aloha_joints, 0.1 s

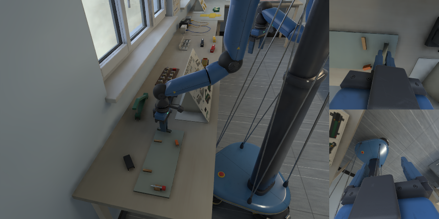R joints 8 -26 137 0 -111 -8, 260 -240 1011, 0 0 -100, 0 -100 0, 94. L joints 57 -4 78 0 -74 -24, 249 476 788, 0 0 -100, 55 -84 0, 12. Torso joints 833. Base. Camera -397 892 1501, 66 -44 -61, -59 -81 -6
[0.994, -0.064, 1.362, -0.002, -1.297, -0.416, 0.13, 0.134, -0.461, 2.396, 0.000, -1.935, -0.134, 1.00, 0.833, 0.000, 0.000, 0.000]

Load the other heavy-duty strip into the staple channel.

[0.871, -0.095, 1.496, -0.002, -1.400, -0.500, 0.09, 0.135, -0.460, 2.395, 0.000, -1.935, -0.135, 1.00, 0.833, 0.000, 0.000, 0.000]
